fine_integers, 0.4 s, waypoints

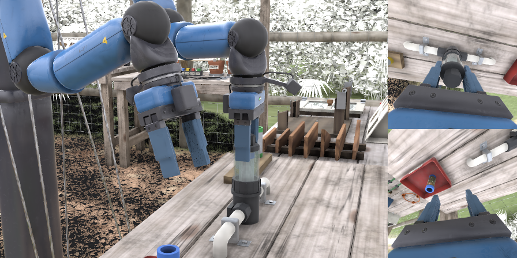R 561 -316 187, 33 -7 -94, 21 98 0, 62. L 564 -67 147, 0 0 -100, 12 -99 0, 51. Base. Camera 913 -959 402, -45 87 -21, 89 46 -1
56122,-31618,18702,2886,27788,-518,6245,56406,-6686,14651,-31347,-1944,32,5099,0,0,0

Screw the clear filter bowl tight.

56152,-31622,18675,2885,27789,-520,6245,56431,-6694,14715,-31362,-1670,37,8111,11,-15,-1
